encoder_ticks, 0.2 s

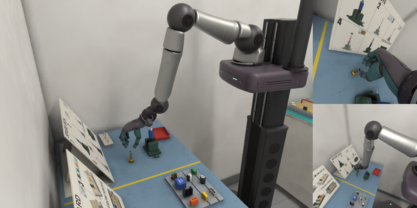R joints -14 74 -10 95 26 -29 6, 599 12 93, 10 -3 -99, 94 -32 11, 23, tips 15 28 124, 21 66 125, 4 66 125, -12 66 121, -28 68 109. Torso joints 914. Base. Camera 660 913 660, -19 -90 -38, -98 21 -3
1892,2890,1940,3130,2348,1717,2112,23,15,28,124,21,66,125,4,66,125,-12,66,121,-28,68,109,914,0,0,2048

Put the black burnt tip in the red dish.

1900,2786,1944,3233,2305,1667,2122,23,15,27,125,21,66,125,4,66,125,-12,66,121,-28,68,110,914,0,0,2048
